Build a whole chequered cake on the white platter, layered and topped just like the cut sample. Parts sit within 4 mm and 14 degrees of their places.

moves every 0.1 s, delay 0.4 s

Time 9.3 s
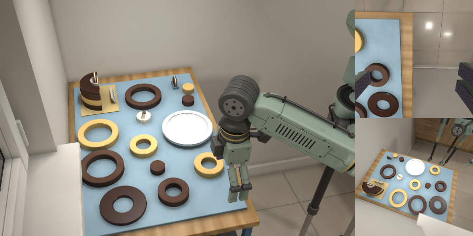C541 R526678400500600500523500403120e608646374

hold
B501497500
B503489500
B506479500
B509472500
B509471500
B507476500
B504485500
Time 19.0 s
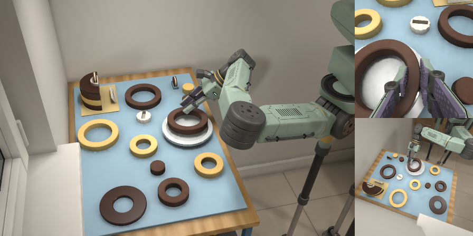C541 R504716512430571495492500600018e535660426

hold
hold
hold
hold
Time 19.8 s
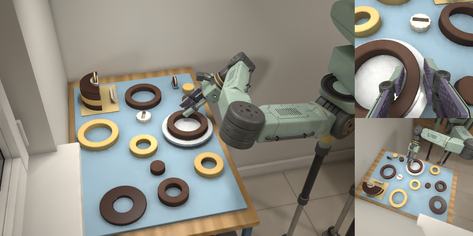C541 R504718512429571495492500600030e535660427

R469484470500499497500
R465494466500499497540
R462502463500499497540
R463506464500499497540e516510475
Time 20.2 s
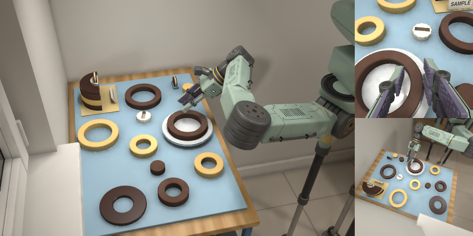C541 R499709508431572494492500600030e540657421

R463510464501499497540e515511479
R463513464501499497540
R466517467500499498540
R472517472500499498540
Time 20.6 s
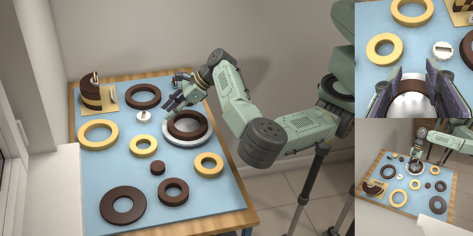C541 R484708493434575493490500600045e547661409

R480516480500499499535
R488512488
R495507495
R499502499500500500500
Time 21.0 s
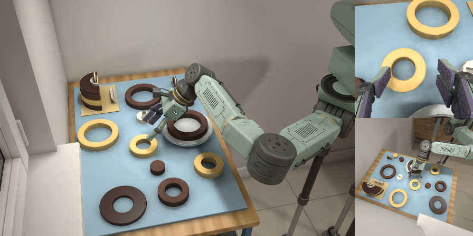C541 R470715479438578493489500599080e551667403

hold
hold
R500503501
R500506501
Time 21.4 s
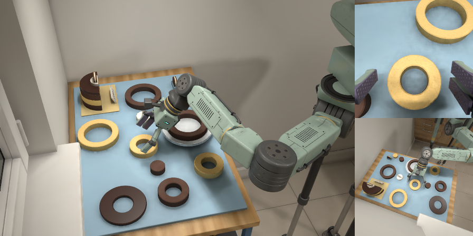C541 R467718475438578493488500599106e551669402

R500509500
R500510500
R501509500
R501506500
R500503500
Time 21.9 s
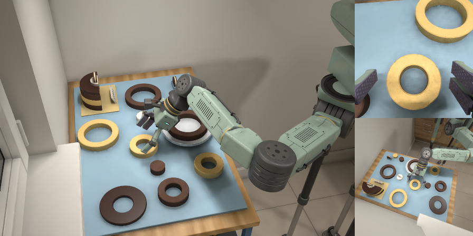C541 R467719476438578493488500599106e551670402

hold
hold
R500500500500500500472
hold
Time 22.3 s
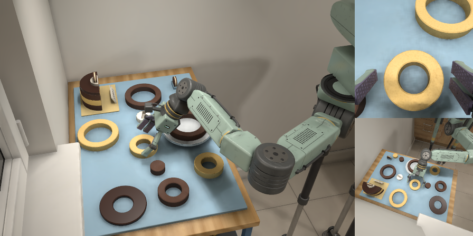C541 R467723475438578493488500599106e551672402

R500501500
hold
hold
hold
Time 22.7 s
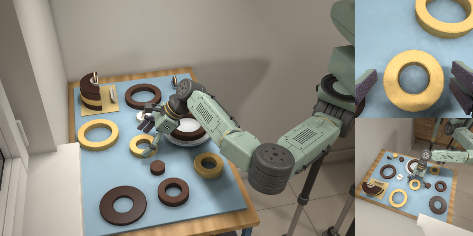C541 R467723476438578493488500599103e551672402

hold
hold
hold
hold
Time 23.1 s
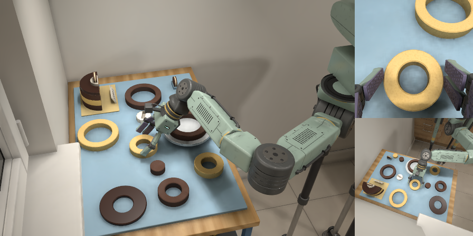C541 R467723476438578493489500599087e551672402

hold
R500491500
R503479501500501500500e503485501
R512466507500502500500
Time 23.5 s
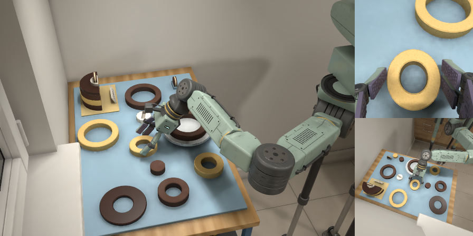C541 R467723476438578493489500599081e551672402

R523460514500503500500
R534466520500504500500
R542477524500504500500
R546488527500504500500e501486504
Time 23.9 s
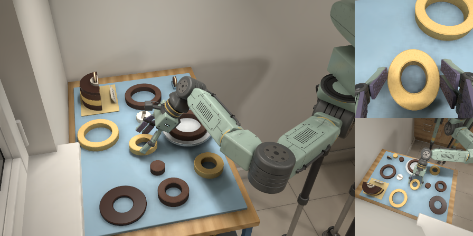C541 R468717476438578493489500599079e552667402

R548496528500504500500e498488507
R545506526500504499500e495492508
R541511524500504499500
R529513517
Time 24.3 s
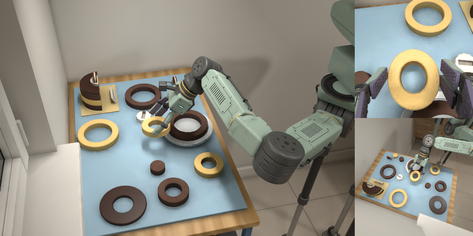C541 R483705485437578497495500600079e554660403

R518512511
R508507505
R503502502500501500500
hold
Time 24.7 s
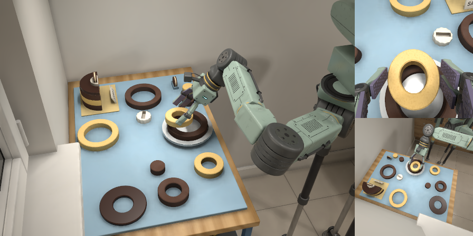C541 R501707495437578500500500600079e551658406

hold
R501503501
R501507501
R501509501
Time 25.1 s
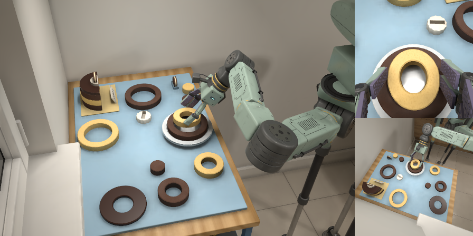C541 R504710497437578500501500600079e550658407

R500509500
R500507500
R500504500500500500519
R500502500
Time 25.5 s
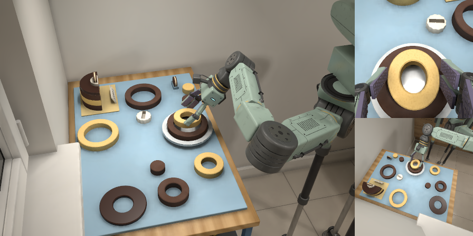C541 R504711497438578501501500600079e549659407

hold
hold
hold
R500500499
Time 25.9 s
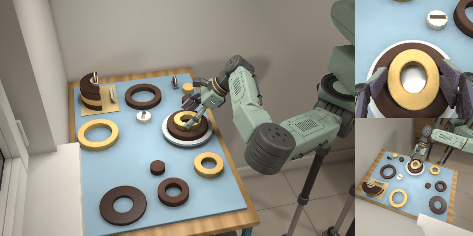C541 R504714498438578501501500600083e549660407

hold
hold
hold
R500493507500502500500
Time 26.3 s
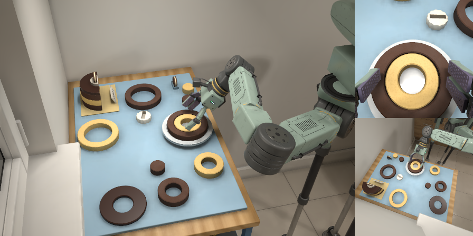C541 R504714498438578501501500600098e549660407

R501487516500504500500
R502487532500508499500
R502491546500513499462
R503498554500516499500e477497533
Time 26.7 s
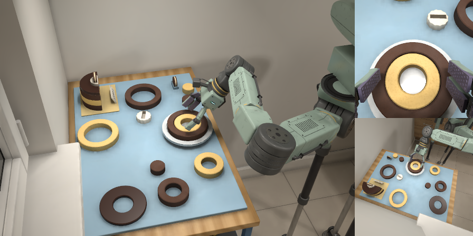C541 R504713498438578501502500600098e549660408

R503503554500516499500
R503508551500515499500
R502513544500513500500
R502515531501510500500
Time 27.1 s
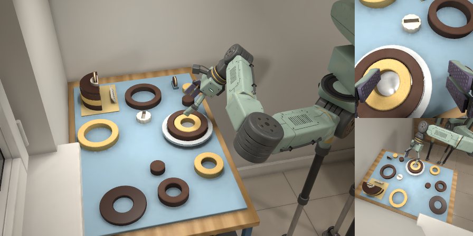C541 R505709515440579511518500598098e541658418

R502513519501507500500
R501507508
hold
hold
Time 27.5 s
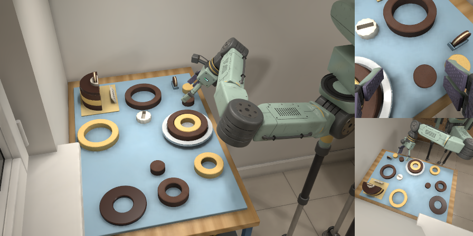C541 R505714534443580521536501593083e533661431

hold
hold
hold
R499504501
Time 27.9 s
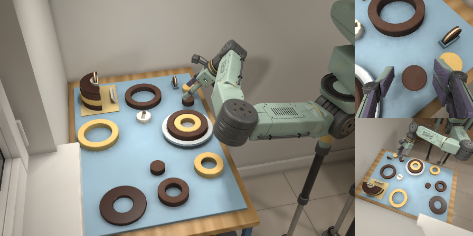C541 R506716536444579523539500592060e532662432

R499508501
R500510501
R501511500
R500510500
R500508500
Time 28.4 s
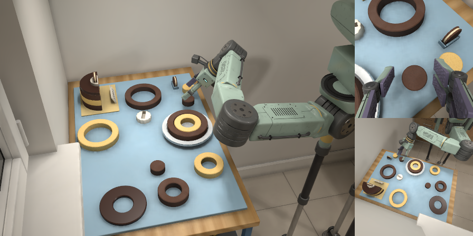C541 R505717536444579523539500592060e532663432

hold
hold
R500500500
R500501500500500500477
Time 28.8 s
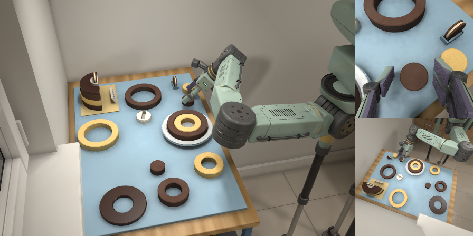C541 R506721536444579523539500592060e531665432

hold
R500501500
hold
hold
hold
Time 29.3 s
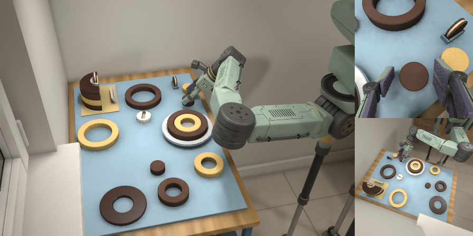C541 R506722536444579523539500592059e531666432

hold
hold
hold
hold
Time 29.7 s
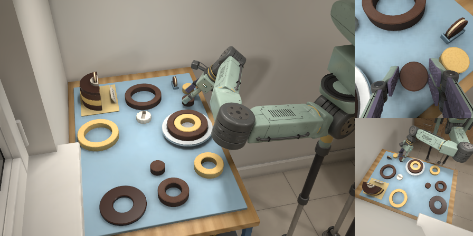C541 R506722536444579524539500592043e531666432

R500501500500500500497
hold
hold
hold
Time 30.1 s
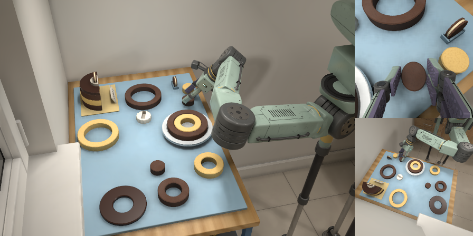C541 R506722536444579524539500592039e531666432

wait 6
R500491500e502493500
R499482498500499499500e505486498
R498472487500496500500e509484490
R498468473500493500500e514485481
R499471461500490500500e519486472
R498479455500489500500e522490467
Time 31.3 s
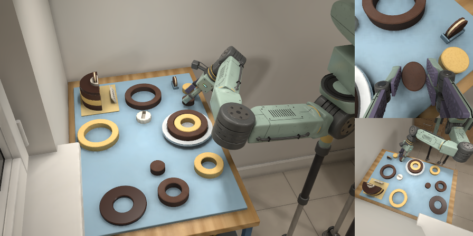C541 R506718536444580523538500592038e532663432

R497487451500489500500e525494464
R497493449499489500500e526498463
R498500453499490500500
R498505459500492500500
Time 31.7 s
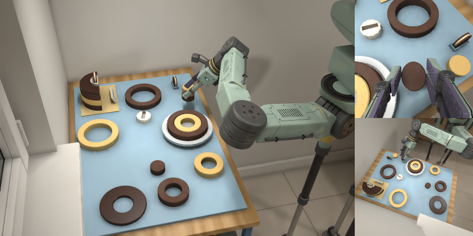C541 R505708524442580517528500596038e539658421

R498509471500494500500
R499510482
R500506492499498500500
hold
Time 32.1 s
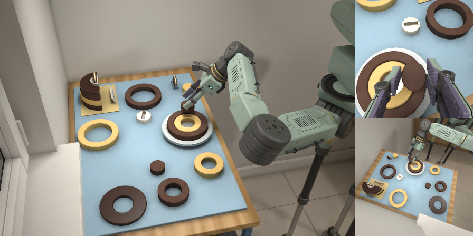C541 R505706504440580509514500599038e550659407

hold
hold
R500503500
R500506500
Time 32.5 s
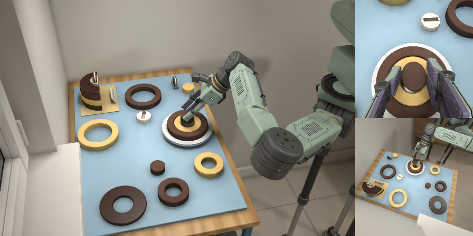C541 R504709497440580506510500600038e552660404

R500509500
R501509500
R501508500
R500505501500500500516
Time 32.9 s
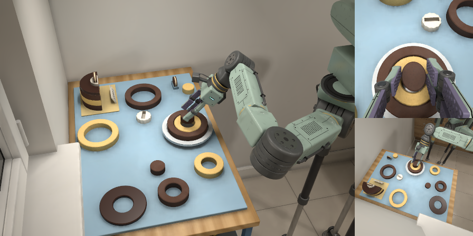C541 R504709497440580506509500600038e552661404

hold
hold
hold
hold
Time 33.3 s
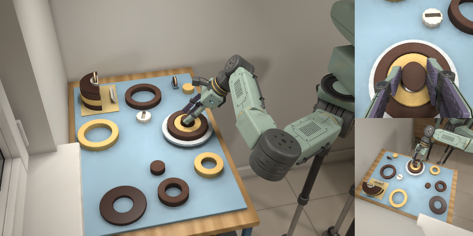C541 R505713497440580506509500600038e551662404

hold
hold
hold
R493493500500500499500
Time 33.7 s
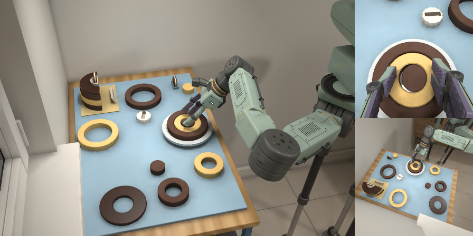C541 R505713497440580506509500600055e551662404

R484486501500500498500
R468485503500499497500
R454489505500499495479e487497515
R445494506500499494500e483499520
R443497506500499494500e480502523
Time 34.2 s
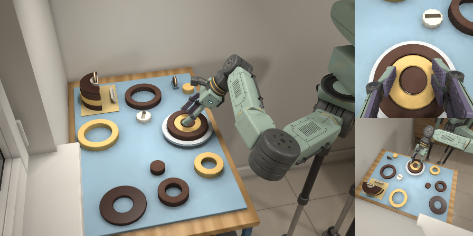C541 R501710497441580505509500600055e551662405

R443500505499498495500
R443502505499498495500
R443505506500499494500
R443507506500499494500e478509535
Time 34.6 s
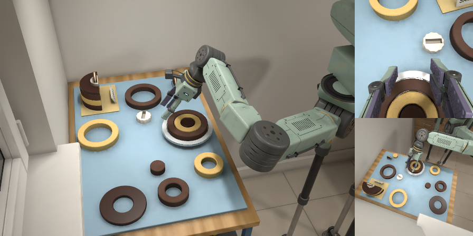C541 R480707499448585504508500600043e544661412

R443509505499499495500e479507539
R444510505499498495500e479510544
R447512506500498495500e481512547
R452515505500499496500e483512548
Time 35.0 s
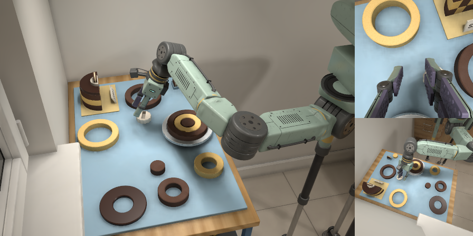C541 R456709501456590503505499600034e534665426

R464513504
R478510502499500500500
R489506501
hold
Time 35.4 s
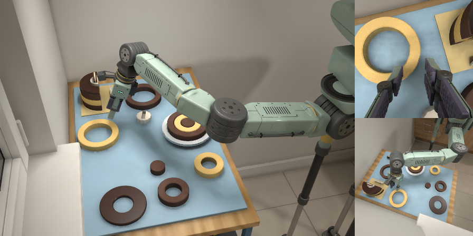C541 R434713503464593502503499600034e526669446

hold
hold
R500504499
R499510499
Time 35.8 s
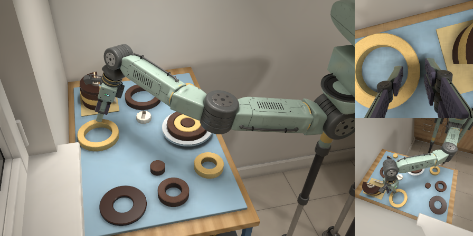C541 R428716504465594501503500600034e524671453

R499515499
R500516500
R501513500
R500510501500500500484
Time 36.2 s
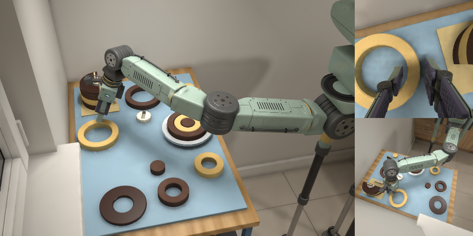C541 R428718503464593501503500600034e524672452

R500506501
R500503500
hold
hold
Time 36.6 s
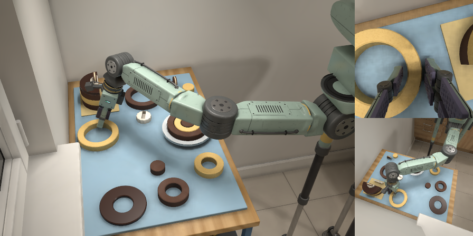C541 R428724503464593501503500600033e524675451

hold
R500500500500500500494
hold
hold
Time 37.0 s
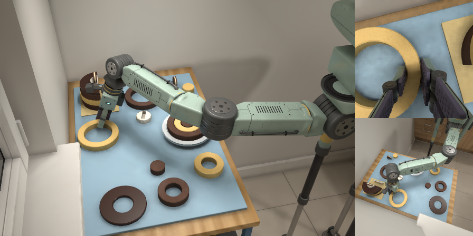C541 R428724503464593501503500600022e523676451

R502490501
R507480501
R520471502500501500500e506481485
R534470502500502500500e509479474
R545473503500503499500e511481469
R550478504500503499500e512485469
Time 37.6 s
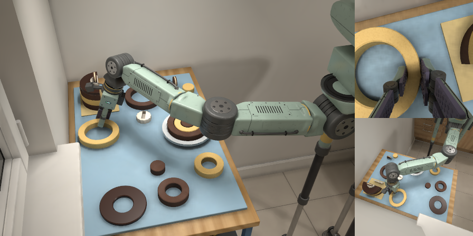C541 R429721504464593501503500600021e524674450

R552485505500503499500e513487471
R554489505500503499500e513490473
R556491505500503499500e513491475
R554493505500503499500e512492479
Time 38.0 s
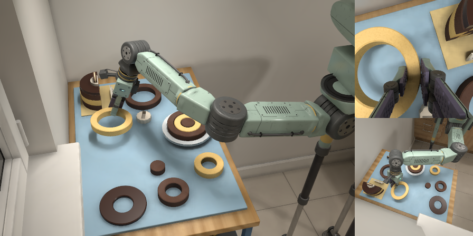C541 R446710505464593502507500600020e529666438

R555495505500504499500e512492481
R555498505500503498500e511493483
R555500505500503498500e510494486
R555502505500503499500e509495488
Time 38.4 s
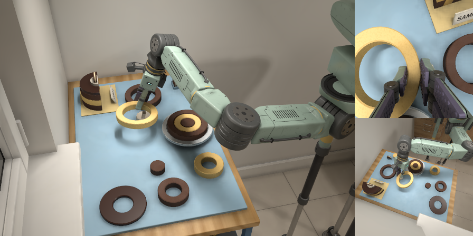C541 R469706508463593504511500599019e534662427

R550506504499503499500e507497491
R545508504e504499494
R533508503500501499500e502501496
R522507502e501501497
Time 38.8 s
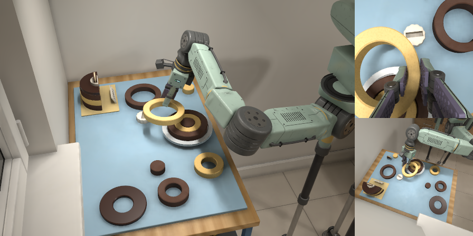C541 R491706510464593506516500599019e539659420

R511504501500501499500e500501500
R504502501
hold
hold
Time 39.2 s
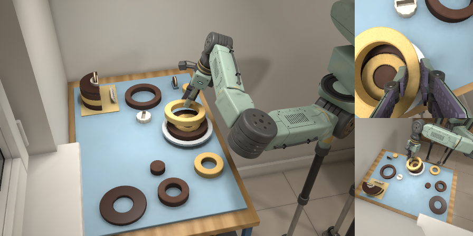C541 R506709511464593506518500598019e540659418

R499503500
R499507500
R500509500
R500508500
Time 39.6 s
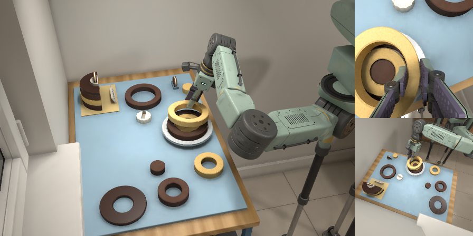C541 R507709512465594506518500598019e540660418

R500505500
R500503500500500500511
hold
R500501500
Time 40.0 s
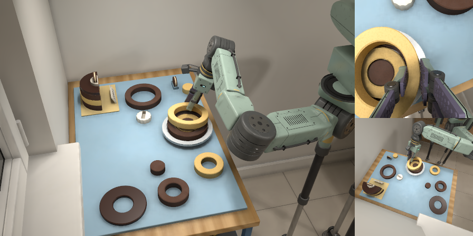C541 R507712512465594506518500598019e540661418

hold
hold
hold
R500490500
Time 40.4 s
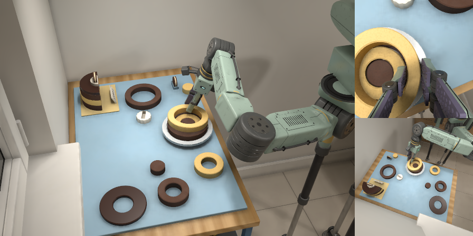C541 R507713512465594507518500598029e540662418

R500479498e504489500
R498469488500497502500e511484493
R495465476500495503500e517485485
R493474463500493504500e523492475
R491486453500492504540e528499467
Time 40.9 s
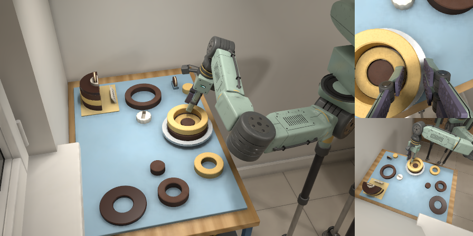C541 R507709511465594506518500598030e540660418

R490497448499492505540e531506464
R490502446499491505540e532510465
R491506447499491505540e533512467
R490508447500490505540e534513469
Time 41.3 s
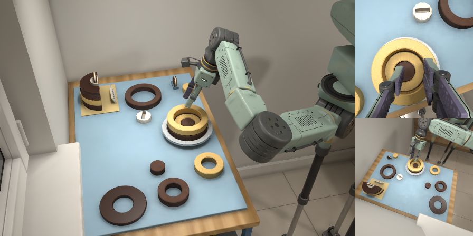C541 R504698494459591503508501600032e550656408

R490511448499490505540e534513472
R490513447499490506540e535516474
R491515447499491506537e535519477
R491516447500491505500e535518480
